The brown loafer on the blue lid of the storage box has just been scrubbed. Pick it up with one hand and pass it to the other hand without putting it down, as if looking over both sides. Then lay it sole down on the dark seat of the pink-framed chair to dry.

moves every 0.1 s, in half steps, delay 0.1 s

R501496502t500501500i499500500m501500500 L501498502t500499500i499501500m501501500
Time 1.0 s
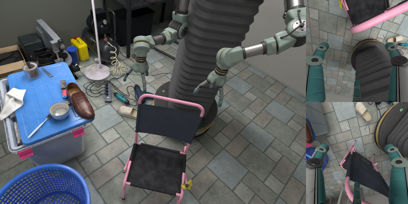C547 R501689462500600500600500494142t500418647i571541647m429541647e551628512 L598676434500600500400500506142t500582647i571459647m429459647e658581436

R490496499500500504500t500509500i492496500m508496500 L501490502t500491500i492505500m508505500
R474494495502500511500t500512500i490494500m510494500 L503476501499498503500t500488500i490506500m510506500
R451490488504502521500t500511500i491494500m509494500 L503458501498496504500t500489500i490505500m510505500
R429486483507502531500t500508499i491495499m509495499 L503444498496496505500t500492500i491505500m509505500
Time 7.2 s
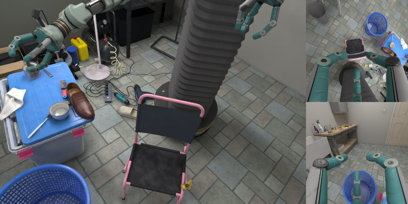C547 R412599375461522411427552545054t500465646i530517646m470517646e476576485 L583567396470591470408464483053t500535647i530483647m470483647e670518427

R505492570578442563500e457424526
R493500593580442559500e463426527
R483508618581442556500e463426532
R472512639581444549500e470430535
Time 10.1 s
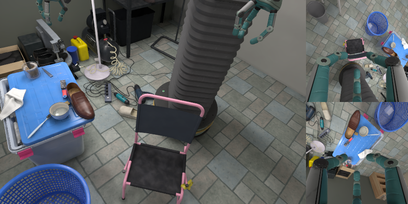C547 R399609462484599497421485440054t500465646i530517646m470517646e459545515 L583573396470590470408464483053t500535647i530483647m470483647e670523427

R504554502e501562490 L504556502e495560499
R504562502e501566490 L504564502e496566498
R504562502e501564490 L504564502e496566498
R504560502e501562490 L502562503e496562498
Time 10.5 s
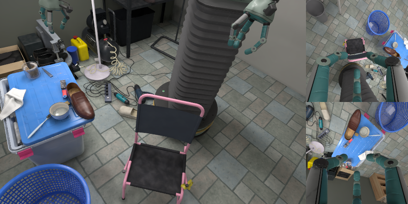C547 R399621462484599497421486440054t500465646i530517646m470517646e459557515 L583584396470591470408464483053t500535647i530483647m470483647e671535427

R504554502e501558490 L502554503e495558499
R504550502e501558490 L502552503e495556499
R504550502e501558490 L502550503e495556499
R502546503e501556490 L502548503e495554499
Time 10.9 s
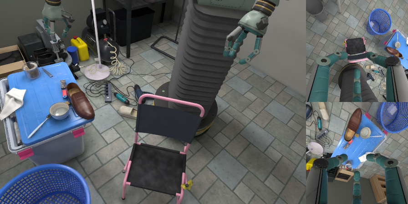C547 R399630462484599497421485440054t500465646i530517646m470517646e459564515 L583593396470590470408464483053t500535647i530483647m470483647e671542427

R502546503e501554490 L501546502e495552499
R502544503e501552490 L503544501e495550499
R504544502e501552490 L503546501e495548499
R503540501e501550490 L504542502e496546500
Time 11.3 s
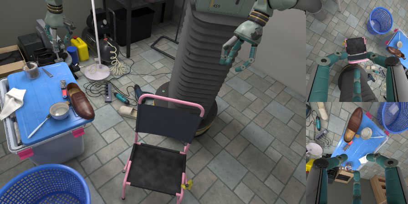C547 R399638462484599497421485440054t500465646i530517646m470517646e459572515 L583601396470591470408464483053t500535647i530483647m470483647e670551427

R503544501e501554490 L502548503e496550500
R503550501e501558490 L502550503e495556499
R502552503e502560492 L502552503e495558499
R502550503e500558493 L501550502e495556499
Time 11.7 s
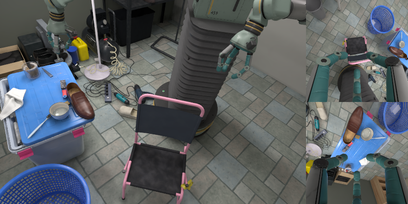C547 R399648462484599497421485440054t500465646i530517646m470517646e459583514 L583611396470591470408464483053t500535647i530483647m470483647e670561427

R504550502e500558493 L501552502e495556499
R504550502e500558493 L503552501e495556499
R504550502e502558492 L504552502e497556499
R502548503e502556492 L504550502e497554499
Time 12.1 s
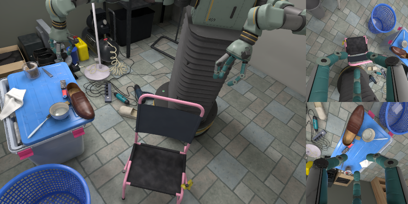C547 R399655462484599497421485440054t500465646i530517646m470517646e459590515 L583619396470591470408464483053t500535647i530483647m470483647e670568427

R501548502e502554492 L502548503e496554498
R503544501e501552490 L501544502e495550499
R503544501e502552492 L501544502e495550499
R504544502e500552493 L501546502e496550500
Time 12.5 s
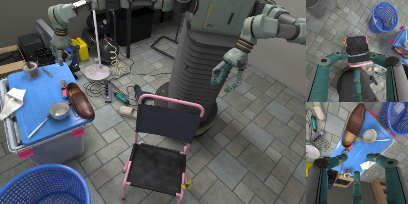C547 R399664462484599497421485440054t500465646i530517646m470517646e459598514 L583627396470590470408464483053t500535647i530483647m470483647e670577427

R504548502e500556493 L502550503e496554500
R502552503e500560493 L502554503e496558500
R501556502e502564492 L504558502e496562498
R501552502e502560492 L503554501e496558498
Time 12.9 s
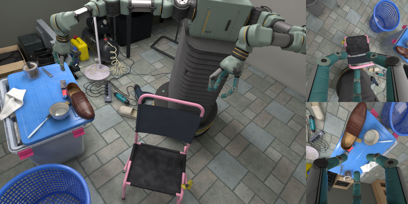C547 R399673462484599497421485440054t500465646i530517646m470517646e459607514 L583636397470591470408464483053t500535647i530483647m470483647e670585427

R503546501e502554492 L503546501e497552499
R504546502e500552493 L501548502e496552500
R504550502e500558493 L502552503e496556500
R502554503e500562493 L502556503e495560499
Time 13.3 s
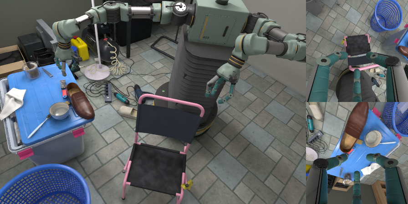C547 R399681462484599497421485440054t500465646i530517646m470517646e459616514 L583645396470590470408464483053t500535647i530483647m470483647e670594427

R501554502e500562493 L501554502e495558499
R501552502e500560493 L501552502e495558499
R503552501e500560493 L501554502e497558499
R503554501e500560493 L503554501e497560499
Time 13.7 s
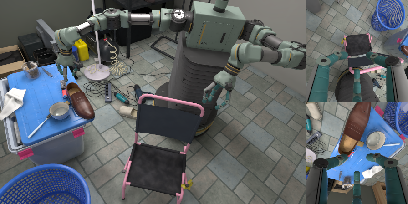C547 R399692462484599497421485440054t500465646i530517646m470517646e459628514 L583655396470591470408464483053t500535647i530483647m470483647e670606427

R504552502e500562493 L503554501e497560499
R503548501e501560495 L503548501e496556500
R502540503e501556495 L502540503e496550500
R501530502e501546495 L502532503e496540500
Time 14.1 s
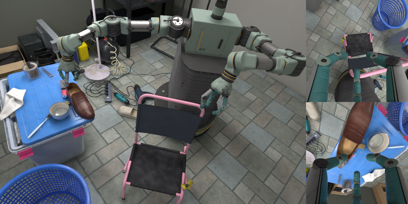C547 R400701462484599497421485440054t500465646i530517646m470517646e459637514 L583664396470591470408464483053t500535647i530483647m470483647e670615427

R501520502e501532495 L501524502e497530499
R503514501e500520493 L501514502
hold
L501502502
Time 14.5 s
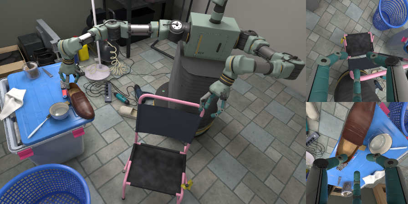C547 R399704462484599497421485440054t500465646i530517646m470517646e459641514 L583667396470590470408464483053t500535647i530483647m470483647e670619427

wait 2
L503502501
R502508503e501516495 L503510501e497514499
R502524503e501532495 L501526502e497530499
R501540502e501546495 L502540503e497544499
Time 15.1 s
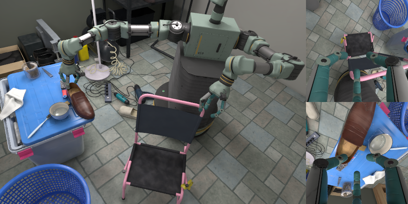C547 R400705462484599497421485440054t500465646i530517646m470517646e459643514 L583668396470590470408464483053t500535647i530483647m470483647e670621427

R501542502e500550493 L501544502e497548499
R503534501e500542493 L501534502e497540499
L503518501
hold
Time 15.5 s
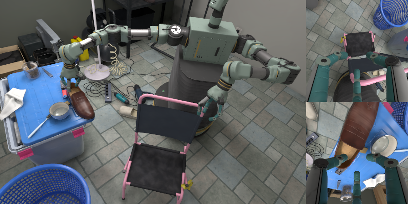C547 R400712462484599497421485440054t500465646i530517646m470517646e459649514 L583675396470591470408464483053t500535647i530483647m470483647e670627427

R501498502
hold
hold
hold
R495514496
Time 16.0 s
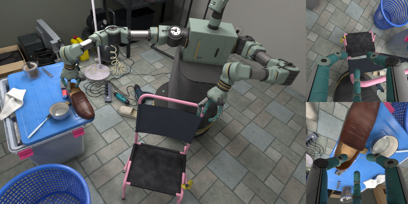C547 R399713462484599497421485440054t500465646i530517646m470517646e459650514 L583676396470590470408464483053t500535647i530483647m470483647e670627427

R488534491499498503500
R483562487498498504500
R483578487
R490580492
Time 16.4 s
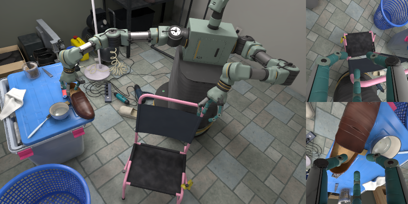C547 R397721460483598496422484439054t500465646i530517646m470517646e460654509 L583676396470591470408464483053t500535647i530483647m470483647e670627427

R496572498
R504558502
R509546506
R509528506
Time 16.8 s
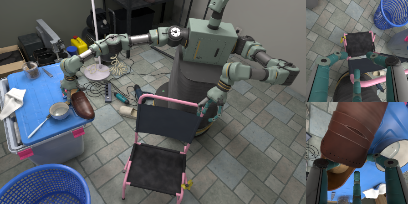C547 R396733460483598496422484440054t500465646i530517646m470517646e461659505 L583676396470591470408464483053t500535647i530483647m470483647e670627427

hold
hold
L501498502
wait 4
R504492502
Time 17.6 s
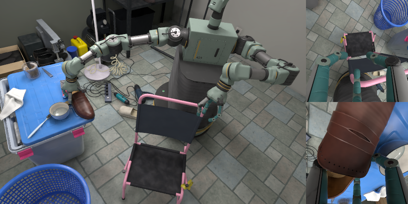C547 R397735460483598496422484440054t500465646i530517646m470517646e461659506 L583676396470591470408464483053t500535647i530483647m470483647e670627427

hold
hold
hold
hold
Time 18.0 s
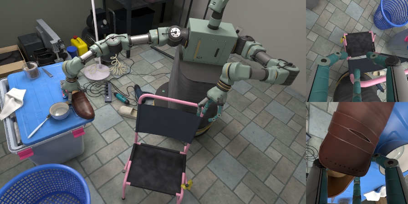C547 R397734461483598496422484440054t500465646i530517646m470517646e461659506 L583676396470591470408464483053t500535647i530483647m470483647e670627427

hold
hold
Rt500514500i494497500m506497500
Rt500511502
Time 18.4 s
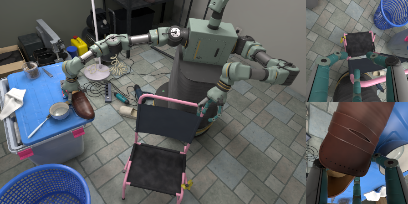C547 R397734461483598496422484440050t500468646i529517646m471517646e461659506 L583676396470591470408464483053t500535647i530483647m470483647e670627427

Rt500521494i495497500
Rt500524489i496496500m502499500
Rt500523488i495495499
Rt500518490i494494499
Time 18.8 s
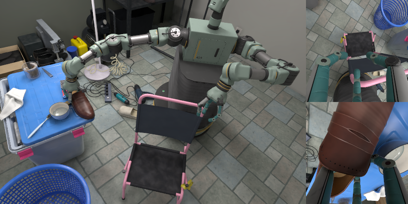C547 R397734460483598495422483440025t500496637i525515647m475514646e461659506 L583676396470591470408464483053t500535647i530483647m470483647e670627427

Rt500516491i494493498
Rt500515492i494492498
Rt500514493i494490497
Rt500515492i495487496m500496500
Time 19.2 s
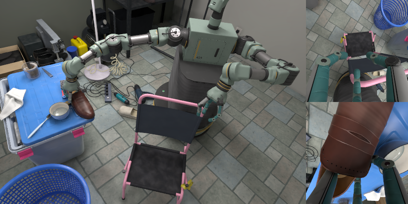C547 R397734461483598495422483440026t500503637i524517647m475517647e461659507 L583676396470591470408464483053t500535647i530483647m470483647e670627427

Rt500517488i495484495m500492500
Rt500520477i496483495m501488499
Rt500519485i495483495m501485498
hold
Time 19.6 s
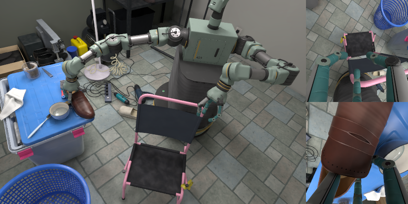C547 R397734461482598495422483440028t500504638i525518647m475518647e461659507 L583676396470591470408464483053t500535647i530483647m470483647e670627427

R505484501i500495500m500495499
R507466500i500492499m501492498
R512440497i499487498m501487496
R517412494i497483496m502484496
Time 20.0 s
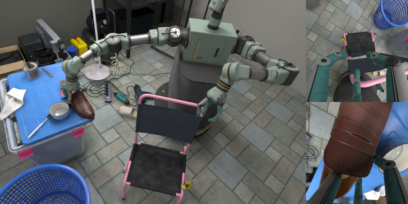C547 R398731460482598496422483440032t500506639i525521648m475521647e460657509 L583676396470591470408464483053t500535647i530483647m470483647e670627427

R530398480500502500500i495482495m505483495
R547392458499504498500i493481495m507481496
R564408433498506497500
R577432411498510497500
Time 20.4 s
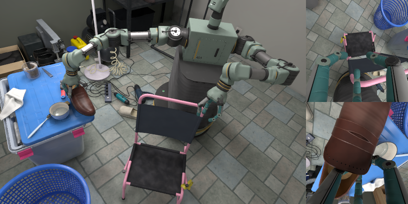C547 R403717456482598496421483441030t500506639i525520647m476520646e459652512 L583676396470591470408464483053t500535647i530483647m470483647e670627427

R585456397500512496500
R588470390500512496500
R590476389500512496500
R590478389498512497500e528508408
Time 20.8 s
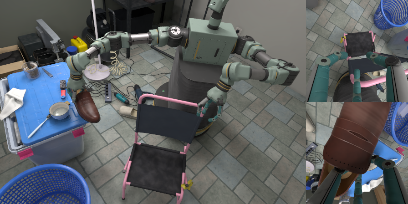C547 R417710436484599497417485447028t500504640i525519648m476519647e461653500 L583676396470591470408464483053t500535647i530483647m470483647e670627427

R592478390498512497500e532500403
R593478392498512497500
R597478394500512496500
R599480398500512496500
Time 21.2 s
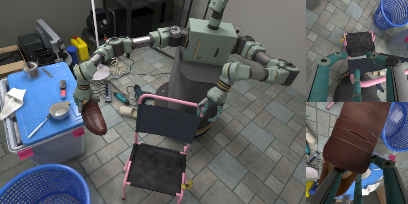C547 R430708420485599497414486452028t500504640i525519648m476519647e465653489 L583676396470591470408464483053t500535647i530483647m470483647e670627427

R605480403499512494500
R611482409497512495500
R615482416497512495500
R621482422498512497500
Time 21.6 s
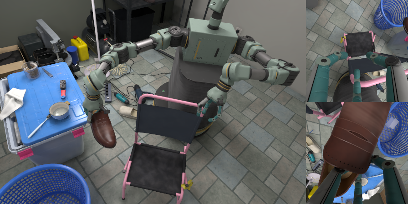C547 R447706403488599498410488458028t500504640i525519648m476519647e473653474 L583676396470591470408464483053t500535647i530483647m470483647e670627427

R625484429498512497500
R629486436498512497500
R632486443498512497500
R635486449499512494500
